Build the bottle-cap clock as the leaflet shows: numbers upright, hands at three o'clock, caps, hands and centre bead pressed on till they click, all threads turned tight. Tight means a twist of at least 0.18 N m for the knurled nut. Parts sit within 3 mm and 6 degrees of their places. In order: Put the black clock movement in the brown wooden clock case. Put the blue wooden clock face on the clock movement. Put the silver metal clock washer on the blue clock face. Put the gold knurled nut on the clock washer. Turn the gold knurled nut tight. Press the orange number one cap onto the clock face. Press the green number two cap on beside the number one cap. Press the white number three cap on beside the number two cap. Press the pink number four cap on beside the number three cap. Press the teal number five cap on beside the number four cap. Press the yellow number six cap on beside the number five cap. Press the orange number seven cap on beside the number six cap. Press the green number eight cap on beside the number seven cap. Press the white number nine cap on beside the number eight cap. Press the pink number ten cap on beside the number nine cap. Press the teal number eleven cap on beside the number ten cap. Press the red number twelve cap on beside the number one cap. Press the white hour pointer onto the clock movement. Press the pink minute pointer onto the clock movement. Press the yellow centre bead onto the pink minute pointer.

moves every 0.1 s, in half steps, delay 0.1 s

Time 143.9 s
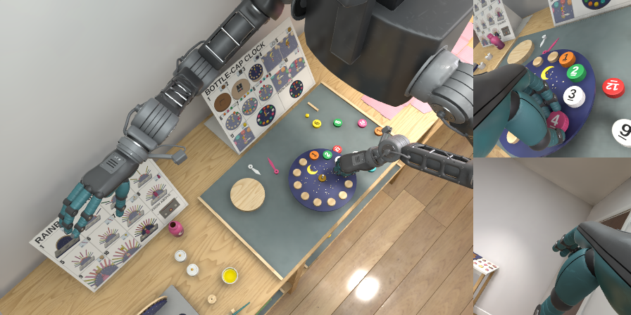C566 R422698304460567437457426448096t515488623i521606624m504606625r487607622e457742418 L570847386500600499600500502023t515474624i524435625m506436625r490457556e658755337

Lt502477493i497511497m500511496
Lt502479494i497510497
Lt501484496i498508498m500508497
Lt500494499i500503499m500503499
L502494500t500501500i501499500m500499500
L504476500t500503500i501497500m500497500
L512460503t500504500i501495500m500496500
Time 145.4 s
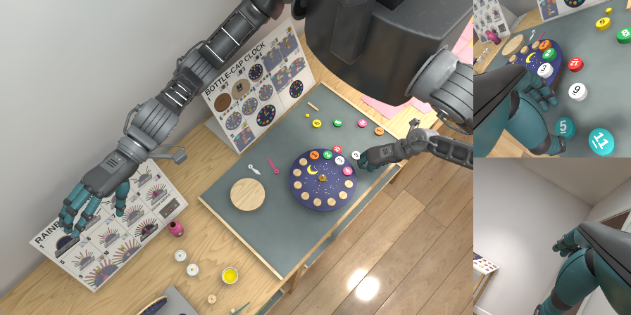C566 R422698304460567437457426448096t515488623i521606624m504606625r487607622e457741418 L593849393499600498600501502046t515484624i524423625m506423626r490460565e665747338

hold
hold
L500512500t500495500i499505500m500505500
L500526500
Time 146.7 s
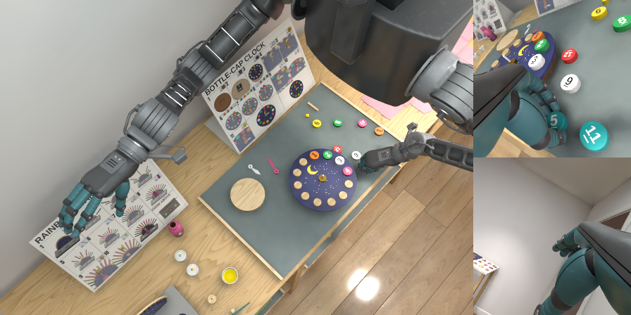C566 R422698304460567437457426448096t515488623i521606624m504606625r487607622e457741418 L593855393500600499600500502027t515476625i524434626m506433626r490460566e664750341

Lt502474492i498510496m500513495r500500497
Lt503468488i498514495m500516493r500500497
L500496500t503470489r500500497
L500482498r500500497
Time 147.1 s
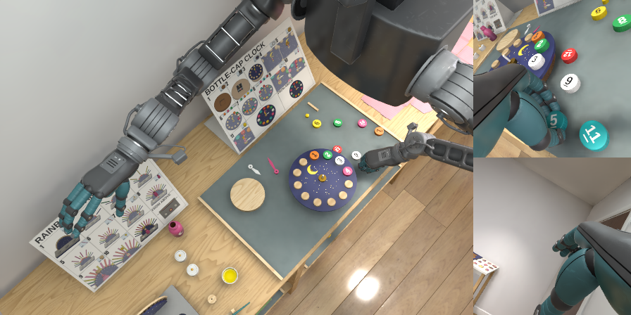C566 R422698304460567437457426448096t515488623i521606624m504606625r487607622e457741418 L593855393500600499600500502024t515473624i524435625m506434625r490460563e664750341

L498466496500502500500r500500497
L483448485500510500500r500499497
L464440472500520500500
L445454455500530500500r500499497
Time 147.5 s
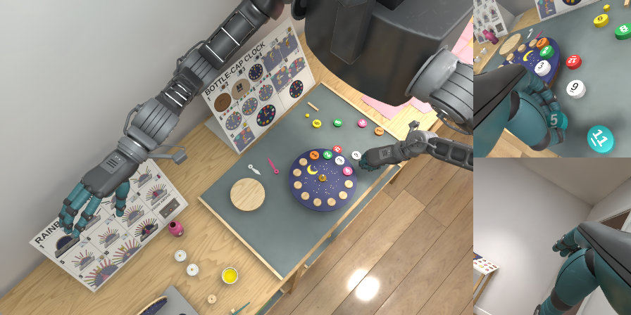C566 R422698304460567437457426448096t515488623i521606624m504606625r487607622e457741418 L592849392500600499600500499024t516473624i524435625m507434625r490460560e665746337

L433476446500538500500
L429492442502542500500
L431498444502540500500i497514495r500499499
L447504455500530500500
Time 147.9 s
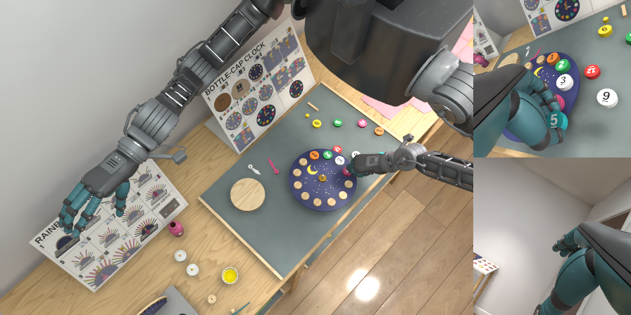C566 R422698304460567437457426448096t515488623i521606624m504606625r487607622e457741418 L577842380500600499595500470024t516473624i524435625m507434625r490459557e656744322

L466508472500520500500
L485506489
hold
L500500500500500500500
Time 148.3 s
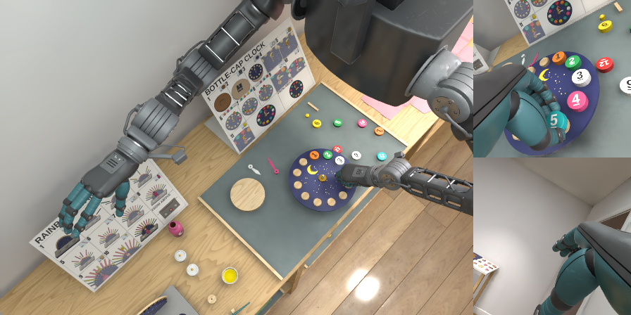C566 R422698304460567437457426448096t515488623i521606624m504606625r487607622e457741418 L570843375499600499591500459024t516473624i523435625m507434625r490458556e651744318

hold
L500502500
L500506500500496500500
L498510500500494500500e496506502
L500512500
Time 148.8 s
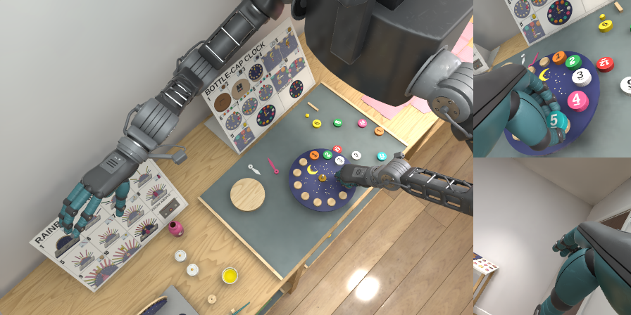C566 R422698304460567437457426448096t515488623i521606624m504606625r487607622e457741418 L570844375499600499592500460024t516473624i523435625m507434625r490458556e651745319

L500512500500498500500
L500510502
L500510502
L500512500
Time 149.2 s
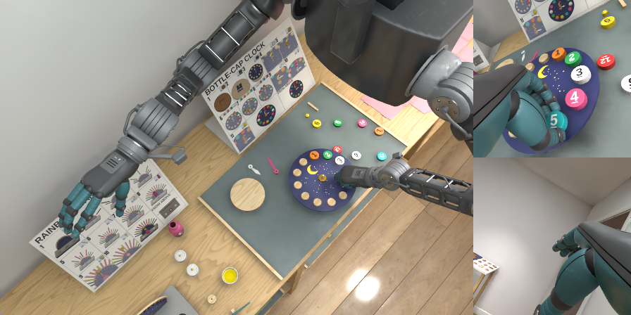C566 R422698304460567437457426448096t515488623i521606624m504606625r487607622e457741418 L570846375499600499592500461024t516473624i523435625m507434625r490458556e651746319

L500512500
L500514500
L500514498
Lt504469489i499513496m499514495r500499499
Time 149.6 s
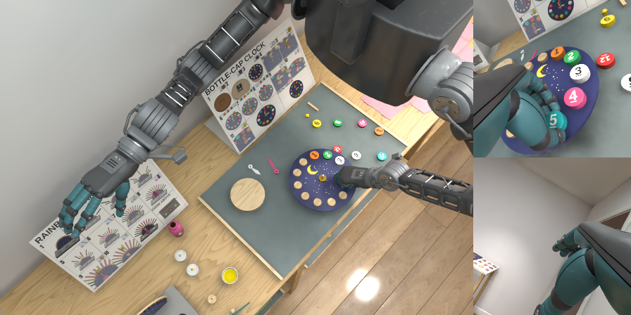C566 R422698304460567437457426448096t515488623i521606624m504606625r487607622e457741418 L570847375499600499592501461024t515474624i523436624m507435624r490458556e650747320

L502512500
L502508500
L502504500
L502500500
L502498500
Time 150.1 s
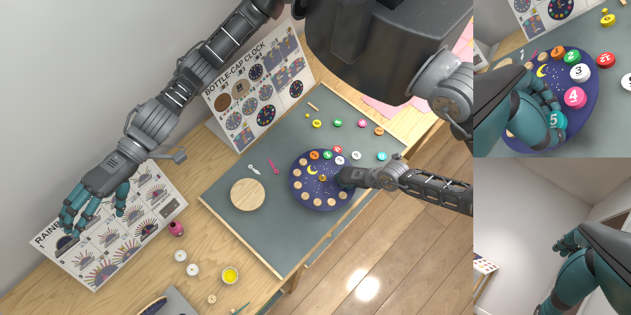C566 R422698304460567437457426448096t515488623i521606624m504606625r487607622e457741418 L570847375499600499592500461024t516474624i525436625m507435625r490457555e650747320

hold
L500500500
Lm499516493
hold
Lt503477493i498511497m499512496
Lt501492498i499504499m500504499
L500494502t500501500i500499500m500499500
L500478504t500503500i500497500m500497500
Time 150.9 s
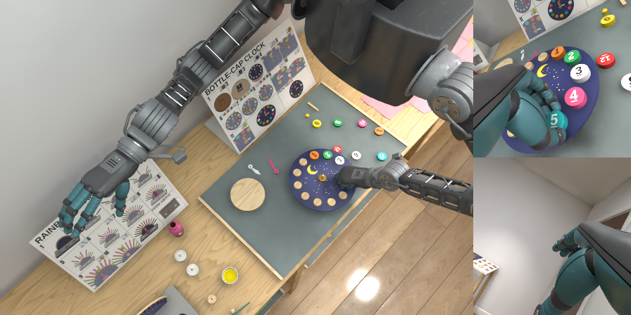C566 R422698304460567437457426448096t515488623i521606624m504606625r487607622e457741418 L570847375499600499592500461025t516474624i525434625m506434626r490457555e651746319

L497462512t500504500i500495500m500495500
L486460539t500510500i500490500m500489500r500502504
L474468570t499508500i499491500m500492500r500503506
L467484592r500502508
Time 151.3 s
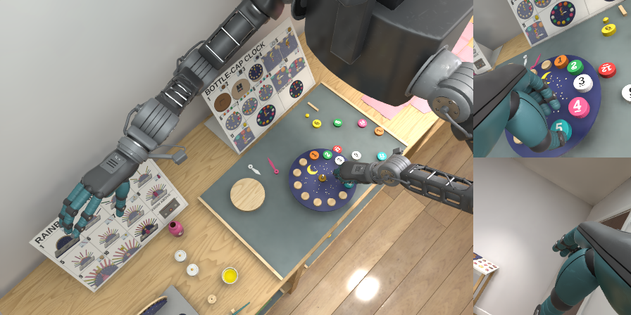C566 R422698304460567437457426448096t515488623i521606624m504606625r487607622e457741418 L568840380499600499592500461040t516481624i525426625m506425626r490458558e650748321

L465500596
L466508598r500500504e465574556
L466510598
L466510598r500500502
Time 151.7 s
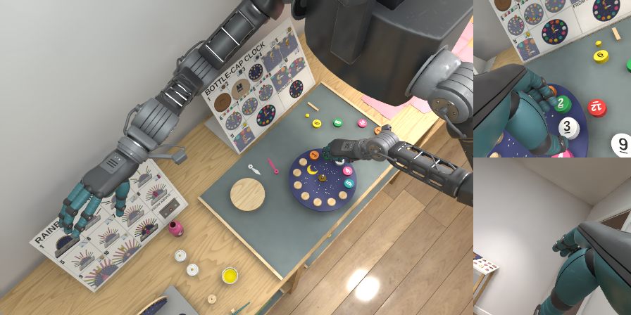C566 R422698304460567437457426448096t515488623i521606624m504606625r487607622e457741418 L562840398500600499592500462046t515484624i524423625m506423626r490460564e646760329

L466512598
L466512598
L465512596e456548575
L465518594
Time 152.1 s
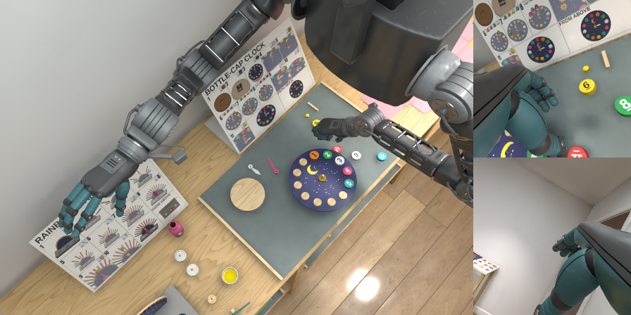C566 R422698304460567437457426448096t515488623i521606624m504606625r487607622e457741418 L555842419500600499592500462046t515484624i524423625m506423626r490460566e639772345

L469524586
L477528561
L488528535
L497520510
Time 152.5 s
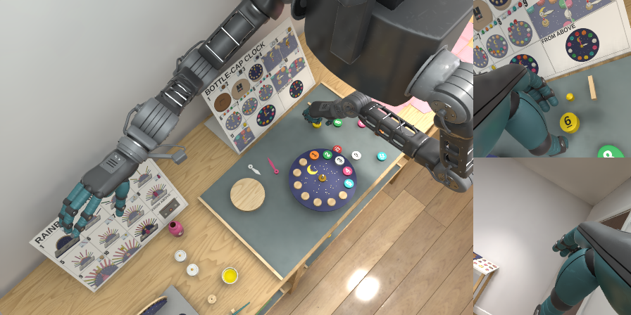C566 R422698304460567437457426448096t515488623i521606624m504606625r487607622e457741418 L549848437500600499592500462046t515484624i524423625m506423626r490460566e630780361

L500508502
hold
hold
L500514500t500495500i500505500m500506499
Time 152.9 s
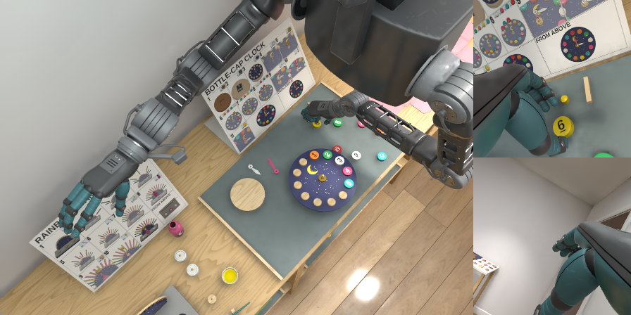C566 R422698304460567437457426448096t515488623i521606624m504606625r487607622e457741418 L549850438500600499592500462046t515484624i524423625m506423626r490460566e630780362

L500526500
L500528498i500505500m500505500
L500522500t500496500i500504500m500504500
L500512500i500504500m500504500
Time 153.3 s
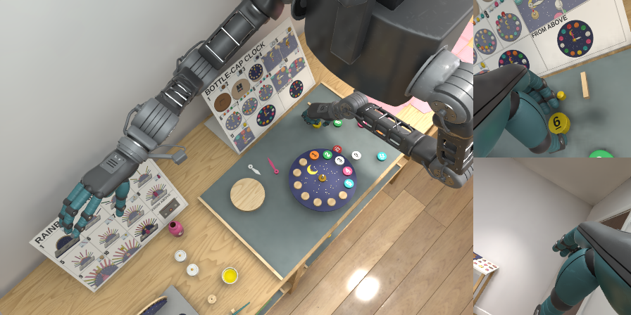C566 R422698304460567437457426448096t515488623i521606624m504606625r487607622e457741418 L549854438500600499592500462037t515480624i524428625m506429625r490460566e629780362

Lt500497500i500504500m500505500
L500500500t500496500i500504500m500504500
Li500504500m500504500
Lt500501500i500504500m499500500
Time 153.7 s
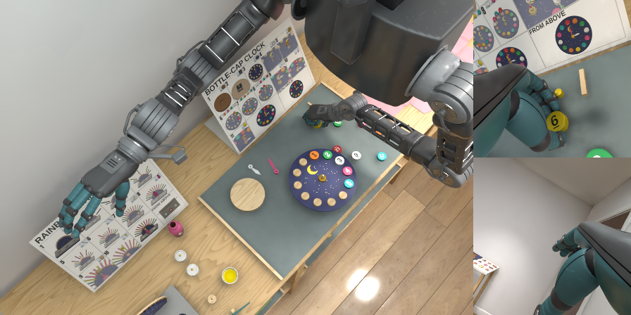C566 R422698304460567437457426448096t515488623i521606624m504606625r487607622e457741418 L549855438500600499592500462028t515476624i524433625m506434625r490460566e629780363

Lt499500500i499500500
Lt501488497i499504499m500505498r500500499
Lt502476493i499509497m500511496r500500497
Li499510497
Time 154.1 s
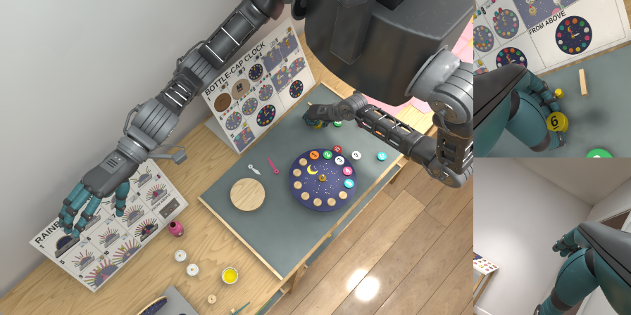C566 R422698304460567437457426448096t515488623i521606624m504606625r487607622e457741418 L549855438500600499592500462027t515476624i523434625m506434625r490460566e629780363

L500498500t502479494i499510497m500511496r500500497
L500482500t502479494i498510497r500500497
L502460496500502500500i498511497m500512496
L507440480500504500500t502478493m499512495r500500497e510492465
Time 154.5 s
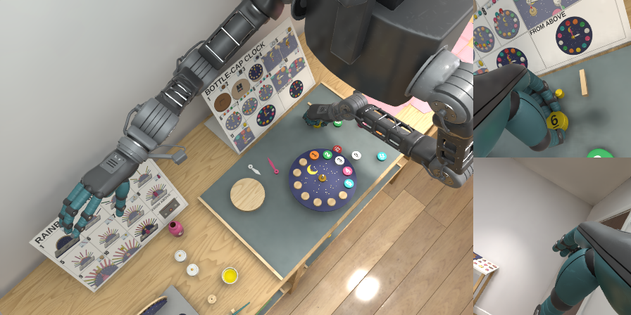C566 R422698304460567437457426448096t515488623i521606624m504606625r487607622e457741418 L549853438500600499592500462024t515474624i524435625m506435625r490460561e630780362

L511432455500506500500t502477493e515486443
L516446427500510500500t502475492i498512496m499513494r500499497e520476423
L521470411500512500500t503472490i498513495m500514494r500499497e521468411
L522490401500512500500t503471490i498514495e519460405
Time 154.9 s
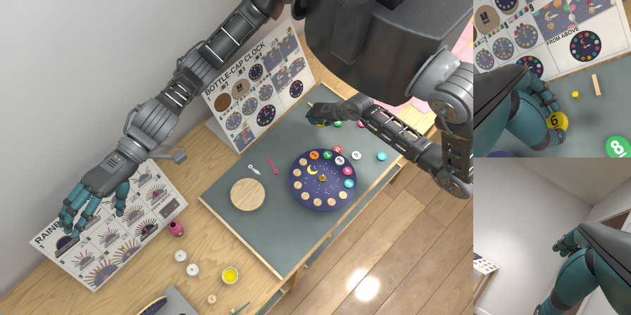C566 R422698304460567437457426448096t515488623i521606624m504606625r487607622e457741418 L551841427499600499590500456023t516474624i524435625m505435625r490459558e633775347

L522500401500514500500m500514494r500499498
L522504399500514500500
L522506399500514498500
L524506398500514498500
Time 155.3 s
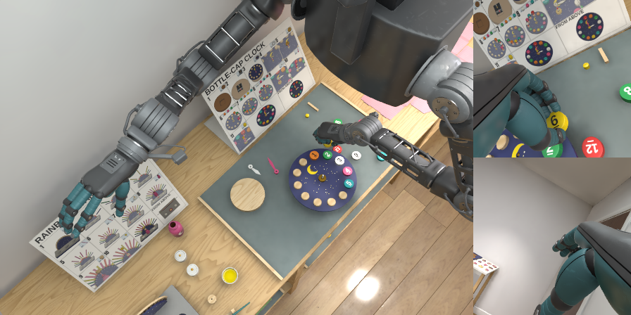C566 R422698304460567437457426448096t515488623i521606624m504606625r487607622e457742418 L556840406499600499585500448023t516474624i524435625m505435625r490458556e637764328

L522506401500514500500
L522506399500512500500
L522504399500512500500
L522506401500514500500
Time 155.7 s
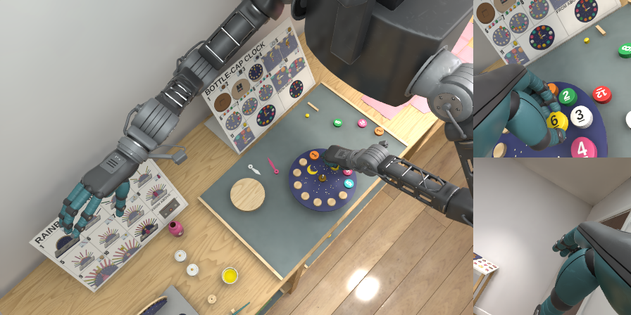C566 R422698304460567437457426448096t515488623i521606624m504606625r487607622e457742418 L560841384499600499580500440023t516474624i524435625m505435625r490458556e639750314

L523508407500514500500
L516508427500510500500
L511508451500506498500
L507508476
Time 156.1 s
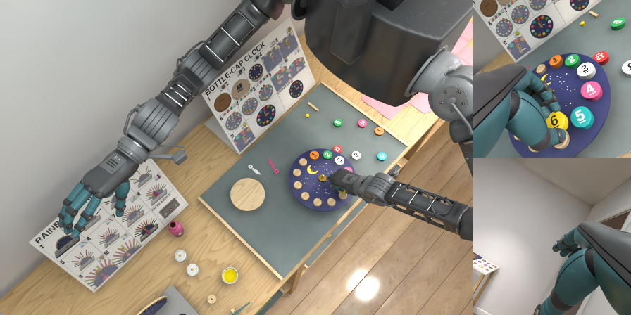C566 R422698304460567437457426448096t515488623i521606624m504606625r487607622e457742418 L564842367499600499574501433023t516474624i524435625m505435625r490458556e638739306

hold
hold
hold
hold
hold
